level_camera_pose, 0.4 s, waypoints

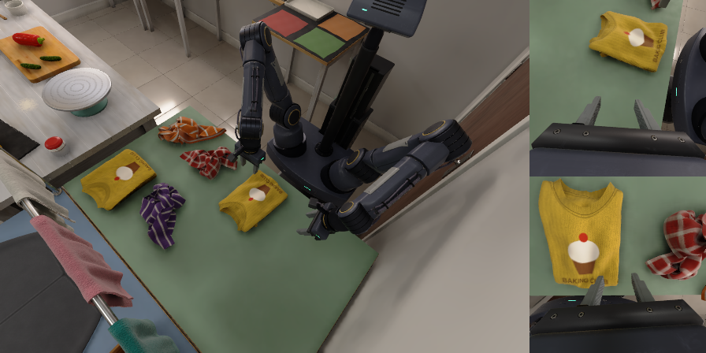R 0 837 546, 0 100 -1, -79 1 61, 49. L 197 809 306, -39 89 25, 52 -1 85, 60. Base. Camera 1747, 6 86 51, 100 -7 0
R500709386500600499421501561049 L549702326461589525552499585060 B500500500

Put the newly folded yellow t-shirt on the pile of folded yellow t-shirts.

R501711387503600493402504520049 L545706339465590525557499582057
